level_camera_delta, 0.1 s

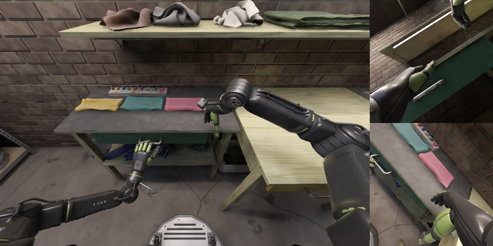R 119 403 377, 4 98 -17, -26 18 95, 92, tips 15 -7 124, 21 100 125, 4 100 125, -12 101 121, -27 99 105. L -177 576 370, 20 42 89, -10 91 -41, 0, tips 65 -96 79, 23 -80 105, 5 -84 111, -13 -79 106, -31 -69 91. Base. Head 0 45. Camera 1279, 0 71 71, 100 0 0

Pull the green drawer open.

R500500500500500500499t500500500i500500500m500500500r500500500l500502500 L500500505t500500500i500500500m500500500r500500500l500500500 B500500500 E499500
